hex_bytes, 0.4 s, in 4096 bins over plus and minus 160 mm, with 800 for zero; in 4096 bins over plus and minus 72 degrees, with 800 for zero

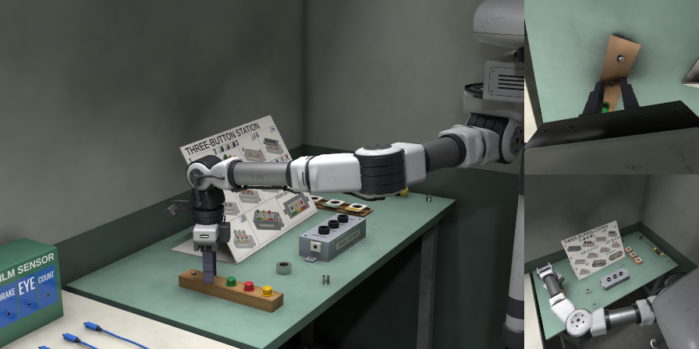R -120 637 1447, 0 100 0, 7 0 100, 29. Camera 675, 0 28 96, 100 1 0

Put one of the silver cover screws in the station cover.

800800800800800800FD4
